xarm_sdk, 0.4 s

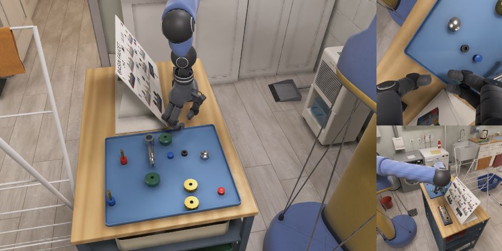R 612 -316 68, 0 -1 -100, 90 44 0, 30, tips 0 -27 159, 15 26 160, -15 26 160. Camera 881 475 837, -24 -68 -69, -94 34 0
arm.set_servo_cartesian([612.4, -315.9, 68.2, -179.8, 0.3, 116.2])
arm.set_gripper_position(170)
arm.move_thumb(0.0, -27.1, 158.8)
arm.move_index(15.2, 25.8, 160.2)
arm.move_middle(-15.2, 25.8, 160.1)

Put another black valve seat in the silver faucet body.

arm.set_servo_cartesian([638.4, -238.4, 60.4, -179.9, 0.2, 131.3])
arm.set_gripper_position(171)
arm.move_thumb(0.0, -26.6, 158.8)
arm.move_index(15.2, 25.9, 160.1)
arm.move_middle(-15.2, 26.0, 160.0)
